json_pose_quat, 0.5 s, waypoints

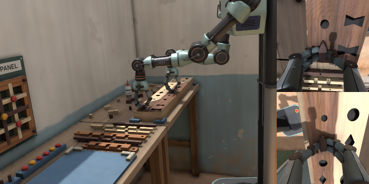R 444 -220 84, 1 5 -100, 97 -23 0, 16, tips 0 -17 146, 12 16 147, -12 17 147. L 605 123 84, 1 -5 -100, -97 25 -2, 16, tips 0 17 145, 12 -17 146, -12 -16 146. Base. Camera 398 1647 534, 14 -96 -23, -99 -12 -9
{"right": {"position": [0.444, -0.220, 0.084], "rotation": [0.016, -0.783, -0.621, -0.020], "gripper": 0.016, "thumb": [0.000, -0.017, 0.146], "index": [0.012, 0.016, 0.147], "middle": [-0.012, 0.017, 0.147]}, "left": {"position": [0.605, 0.123, 0.084], "rotation": [0.014, 0.614, -0.789, 0.023], "gripper": 0.016, "thumb": [0.000, 0.017, 0.145], "index": [0.012, -0.017, 0.146], "middle": [-0.012, -0.016, 0.146]}, "base": [0.000, 0.000, 0.000]}

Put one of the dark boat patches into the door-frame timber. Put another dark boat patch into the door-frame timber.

{"right": {"position": [0.444, -0.218, 0.075], "rotation": [-0.001, -0.784, -0.621, 0.005], "gripper": 0.002, "thumb": [0.000, -0.010, 0.144], "index": [0.012, 0.011, 0.145], "middle": [-0.012, 0.010, 0.145]}, "left": {"position": [0.604, 0.120, 0.076], "rotation": [-0.008, 0.614, -0.789, 0.006], "gripper": 0.002, "thumb": [0.000, 0.011, 0.143], "index": [0.012, -0.011, 0.145], "middle": [-0.012, -0.011, 0.145]}}
